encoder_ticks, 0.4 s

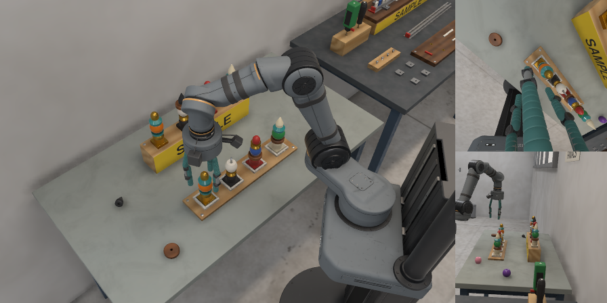R joints 39 -58 16 100 -22 77 -58, 500 9 1050, 0 -1 -100, 83 -56 0, 71. Torso joints 768. Base. Camera 276 707 2027, 14 -63 -76, -98 -22 0
2492,1388,2225,3181,1798,2921,1384,71,768,0,0,2048

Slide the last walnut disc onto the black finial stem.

2433,1348,2361,3086,1818,2868,1345,71,768,0,0,2048
